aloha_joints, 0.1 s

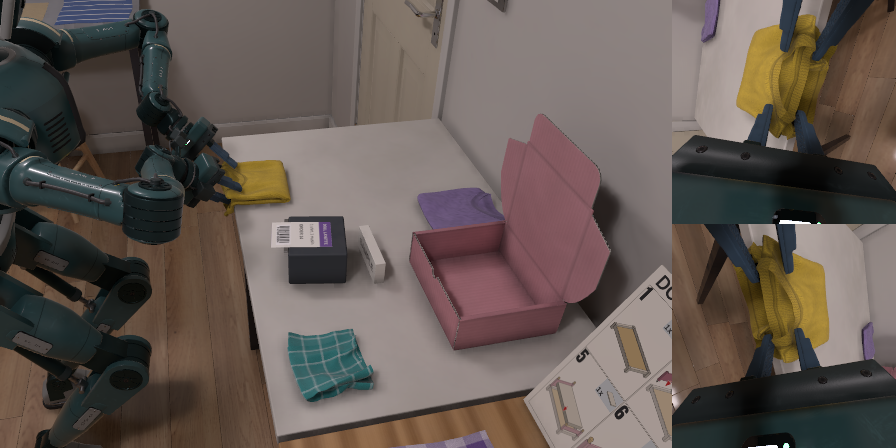R joints 91 37 -112 130 -157 64 18, 447 -46 21, 70 33 -64, 68 0 74, 30. L joints 87 38 -107 130 24 -66 14, 447 46 24, 69 -32 -64, -68 -2 -73, 32. Torso joints 253. Base. Camera 385 -1210 830, 20 76 -61, 97 -23 3
[1.512, 0.666, -1.864, 2.275, 0.419, -1.154, 0.246, 0.29, 1.594, 0.643, -1.960, 2.276, -2.737, 1.121, 0.306, 0.27, 0.253, 0.000, 0.000, 0.000]

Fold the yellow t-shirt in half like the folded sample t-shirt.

[1.512, 0.666, -1.864, 2.275, 0.418, -1.154, 0.246, 0.25, 1.593, 0.643, -1.960, 2.275, -2.737, 1.121, 0.306, 0.24, 0.253, 0.000, 0.000, 0.000]
